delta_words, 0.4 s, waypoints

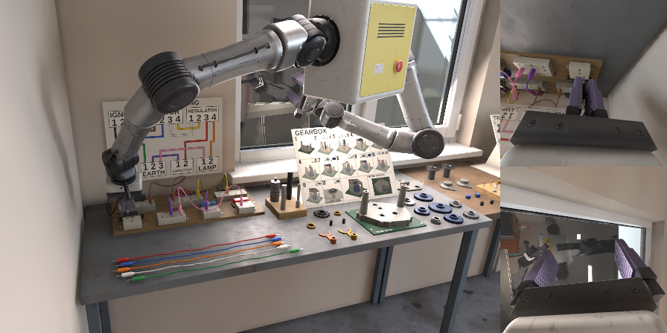R 165 226 1446, -75 -48 46, 10 -76 -64, 94. L -351 523 1063, -7 94 32, -97 0 -23, 9. Base. Camera 1411, 1 35 94, 100 -3 0

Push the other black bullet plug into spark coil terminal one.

R right 0 L left 1 down 42 away 38 tipaway 13 ccw 6 tipleft 4 close 9 B500500500
